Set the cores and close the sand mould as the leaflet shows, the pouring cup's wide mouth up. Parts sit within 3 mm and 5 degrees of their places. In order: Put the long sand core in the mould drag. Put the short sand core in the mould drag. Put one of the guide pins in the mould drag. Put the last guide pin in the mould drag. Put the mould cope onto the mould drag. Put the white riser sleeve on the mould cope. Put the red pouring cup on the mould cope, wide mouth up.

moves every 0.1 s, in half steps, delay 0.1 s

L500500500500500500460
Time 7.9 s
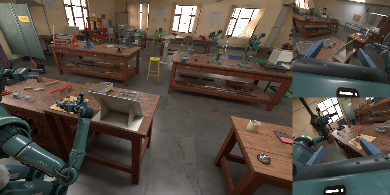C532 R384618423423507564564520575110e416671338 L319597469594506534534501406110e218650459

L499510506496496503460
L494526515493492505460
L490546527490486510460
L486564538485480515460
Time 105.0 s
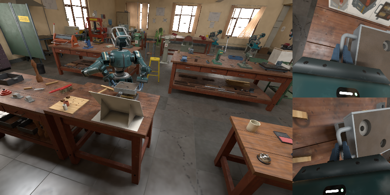C532 R422664567546588510588457480012e339643600 L494663549487582445403499523012e511644650

hold
hold
hold
hold
L499488506496500500500
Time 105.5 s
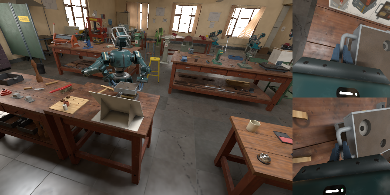C532 R422664567546588510588457480012e339644600 L494663549487583445403500523012e511644650

R497486505 L498486508
R496484507 L498484508
hold
hold
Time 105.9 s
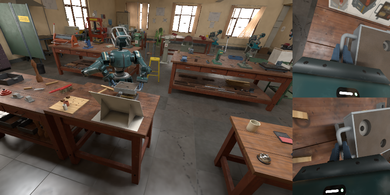C532 R422664567546588510588457480012e339643600 L494662550487582445403500523012e511645650

hold
R498492504 L499494502497500501500
R497496501500502500500 L499502502496500503500
R497500501 L499506502
R499500502500502500500 L501506503
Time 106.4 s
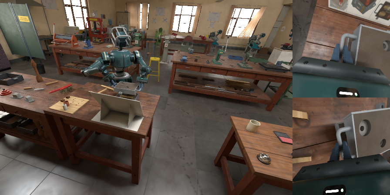C532 R422664567545589510588457480012e339644600 L494664549486582444403499523012e511645650

R498500504 L500504504497500501500
R498502504 L500504504
R496504503 L500502504
R496504503 L500502504
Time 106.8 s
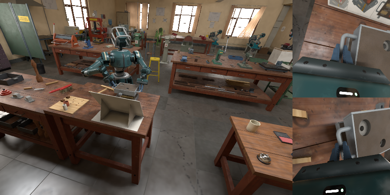C532 R422667567545589510588458480012e339644601 L494668549485582444403498523012e511647651

R496502503 L499502506
R498500504 L499500506
R498496504500502500500 L500496504
hold
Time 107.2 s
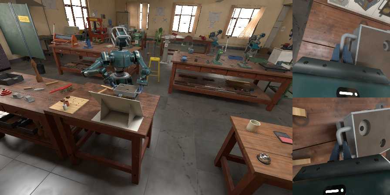C532 R422670567545589510588458480012e338646601 L494671549485582444403498523012e511649651

hold
hold
R498500504 L499498506
R498514504 L500512504
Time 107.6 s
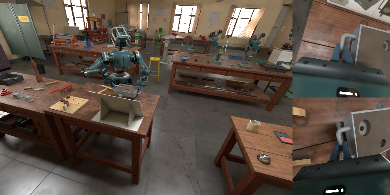C532 R422671567545589510588458480012e338646601 L494671549485582444403498523012e511649651

R498520504 L498520504
R497516501 L498516504
R496512503 L499512506
R498510504 L499510506
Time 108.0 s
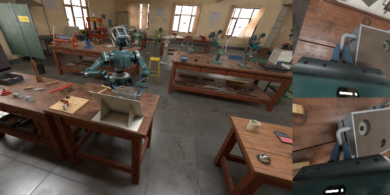C532 R422678567544589510588458480012e338648602 L494678549485582444403498523012e511652652

R498506504 L500506504
R498502504 L500502504
R498498504 L499498506
hold
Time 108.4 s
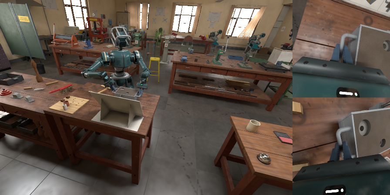C532 R422680567545589509588458480012e337649603 L494680549486581444403499523012e511653653

hold
R500508504500500500512 L498506504502500501512
hold
R499506502
hold
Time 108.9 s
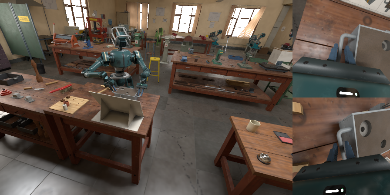C532 R422681567545589509588458480024e337649603 L493680549485581444403498523024e510653653

hold
hold
hold
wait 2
R500500500 L500502500
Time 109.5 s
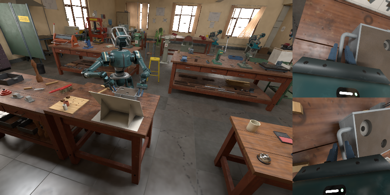C532 R422681567545589509588458480024e337649603 L494681549485582444403498523024e510653653

R501502498 L501504498
R502502496 L502504496
hold
L500498500
